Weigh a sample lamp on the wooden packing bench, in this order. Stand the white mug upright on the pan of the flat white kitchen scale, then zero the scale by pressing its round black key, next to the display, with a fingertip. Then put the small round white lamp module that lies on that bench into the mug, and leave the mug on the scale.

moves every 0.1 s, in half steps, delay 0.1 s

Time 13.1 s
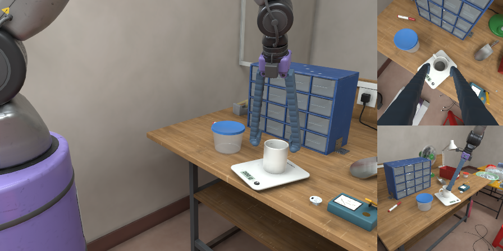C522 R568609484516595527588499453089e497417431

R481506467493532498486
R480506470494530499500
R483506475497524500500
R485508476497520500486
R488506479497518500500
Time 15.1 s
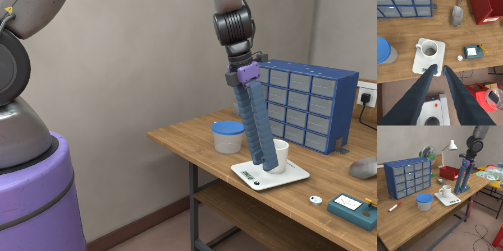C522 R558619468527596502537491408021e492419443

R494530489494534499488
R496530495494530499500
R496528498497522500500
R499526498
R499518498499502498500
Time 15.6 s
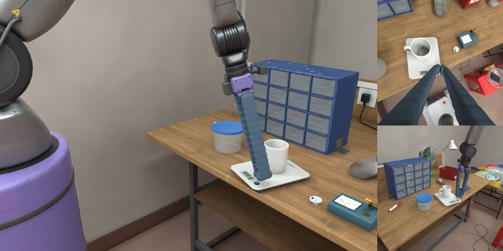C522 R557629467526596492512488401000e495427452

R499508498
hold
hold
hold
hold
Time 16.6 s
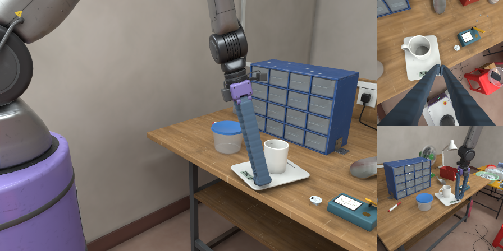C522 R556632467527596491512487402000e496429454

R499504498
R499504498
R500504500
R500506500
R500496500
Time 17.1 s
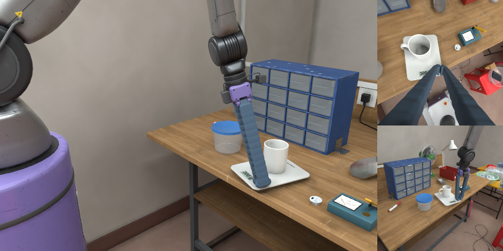C522 R556633467527596491512488402000e497430454

hold
hold
hold
hold
hold
R505484496502504499500
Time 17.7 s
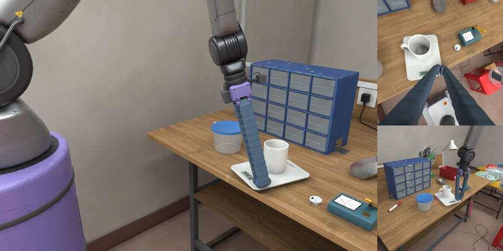C522 R556633467527596491512487402000e497430454

R514468491502508499512
R530460483503518497500
R546460478505526496521
R557466472505532496500
R562474468505534496511
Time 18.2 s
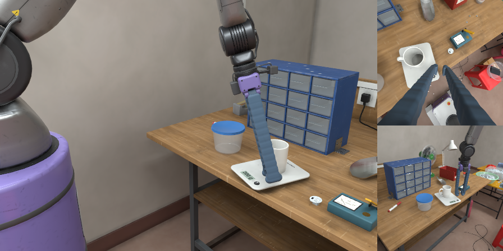C522 R566624462527596489493491401023e497425447

R566486470505534496500
R569492467503532495510
R570498466505532493500
R567502466505534493510
R566510467504532492500
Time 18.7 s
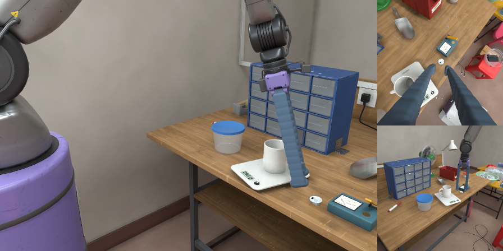C522 R584624453526596485461496408053e506430441

R561514471504528492503
R542518479502520493500
R523518487501512494500
R509510495
hold
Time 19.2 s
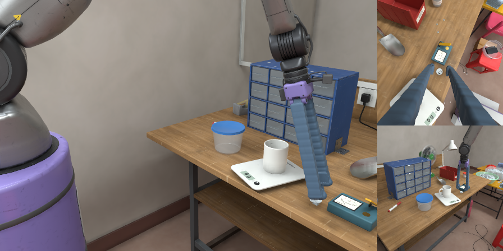C522 R594629448526595483446500416056e513437440

hold
hold
R500512500500500500500
R500526500
R500530500
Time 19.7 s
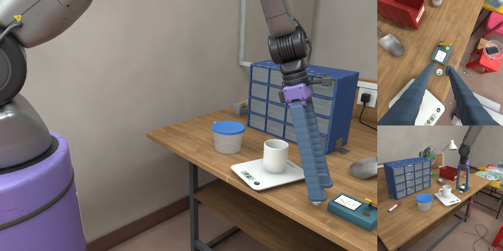C522 R595632448527595483446500416056e514439441

R500526500500500500491
R500520500
R500516500
hold
hold
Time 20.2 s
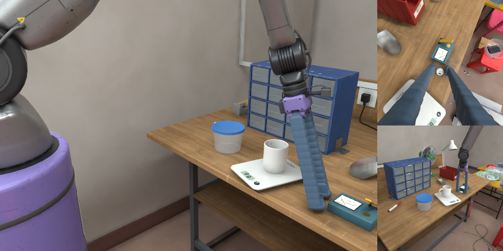C522 R595638448527595483446499416047e517444442

R499498498
R499498498500500500483
hold
hold
hold
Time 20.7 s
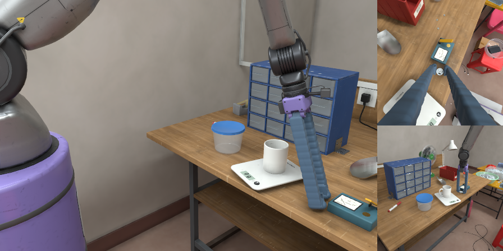C522 R595638448527595483446499416034e517444442

hold
R500498500500500500494
hold
hold
R496480501
R493458503
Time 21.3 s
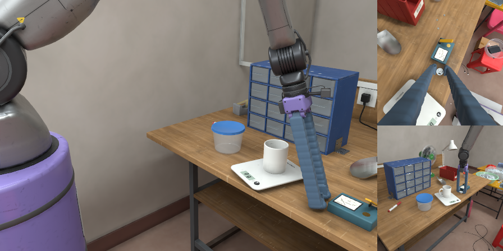C522 R595637448527595483446500416033e516443442

R481434508500498500500
R471418516500496500500
R467412527500494500500
R464412535500494503500
R465418546500492503500
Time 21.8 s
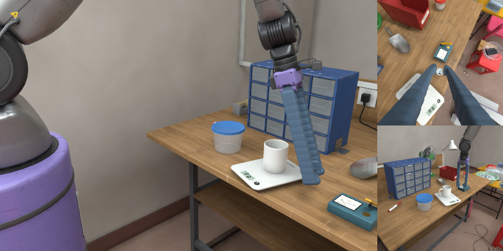C522 R588615454529595484450501413033e502427441

R466426559500490503500
R468442572500488503500
R470458584500486503500
R477480589501486502500
R479498585503488500500
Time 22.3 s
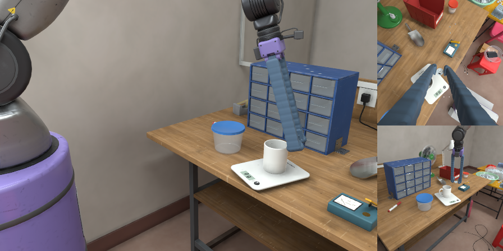C522 R580602475529595486461499408033e491420448

R480508573503488500500
R478514562502490499500
R479518548503492500500
R482520535503494500500
R490516519503496500500
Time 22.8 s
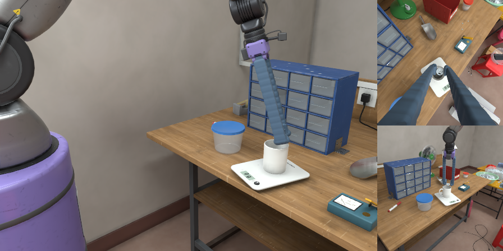C522 R575607491530595489468499405033e488424457

R495514507
R498508501
hold
hold
hold
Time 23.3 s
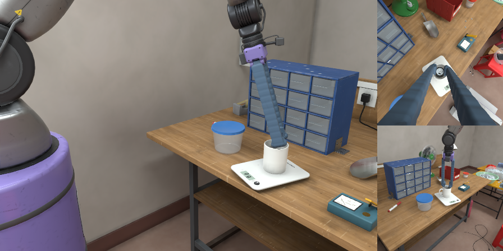C522 R574609492530595490469500405033e489425458

R499496498500500500513
hold
hold
hold
R499494498
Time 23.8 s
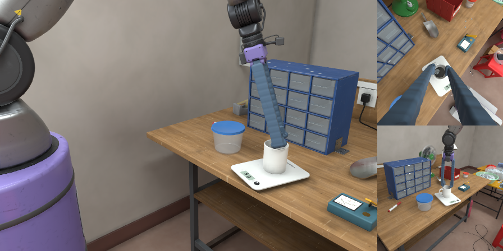C522 R574609492530595490469500405046e489425458

R499480498
R496460498500500500516
R491436495
R484418490500500500527
R467418478
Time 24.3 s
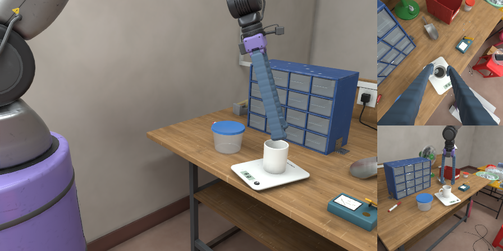C522 R572595491530595491469500405080e483418453

R451426468498500501516
R444434463
R444444463498500501507
R455460470
R471472480
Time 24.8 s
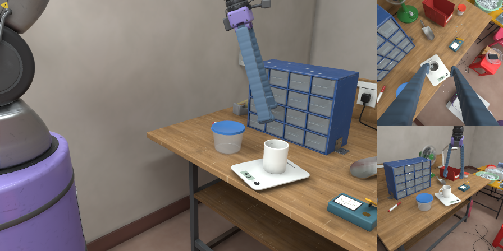C522 R559581483531595491470501405100e469404442

R487486490
hold
hold
hold
hold
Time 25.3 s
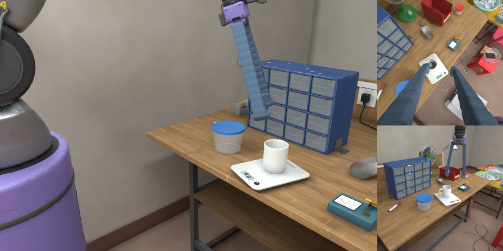C522 R557579482530595490469500405100e467403441

hold
hold
hold
hold
hold
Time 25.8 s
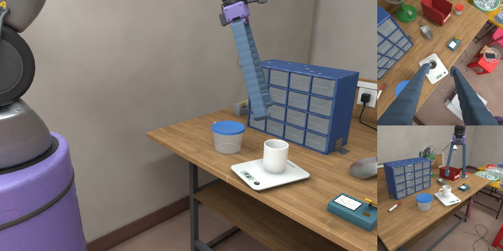C522 R557579482530595490469500405100e467403441

hold
hold
hold
hold
hold
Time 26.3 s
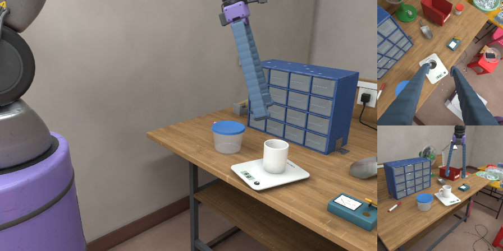C522 R557579482530595490469500405100e467403441

done
